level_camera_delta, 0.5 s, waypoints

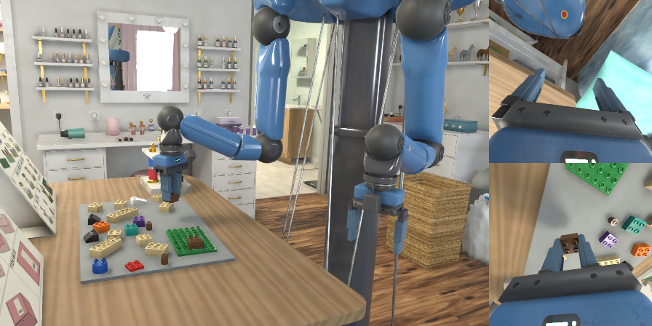R -205 340 1145, 0 100 1, -53 1 -85, 30. L 298 346 847, 0 100 0, 77 0 -64, 94. Base. Camera 424, 1 20 98, 100 -3 0

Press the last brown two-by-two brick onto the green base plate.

R553514381499559500471 L500500500 B500500500
